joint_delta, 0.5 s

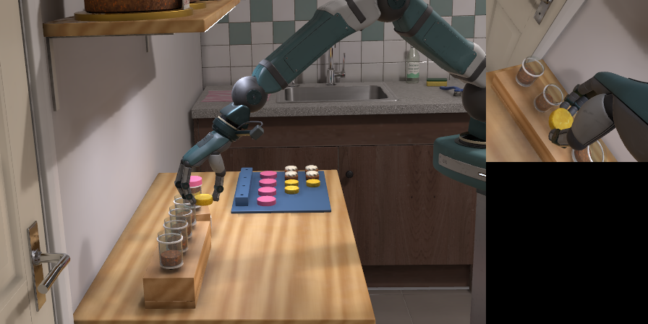R joints 11 41 85 16 0, 721 -118 178, 0 0 -100, 98 -20 0, 34, tips 15 21 124, 21 69 125, 4 69 125. Torso joints 696. Base. Camera 1238 1236 643, -40 -88 -26, -91 42 -3

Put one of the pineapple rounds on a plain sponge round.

R432648228623500485t500506499i500496499m500498499 B500500500
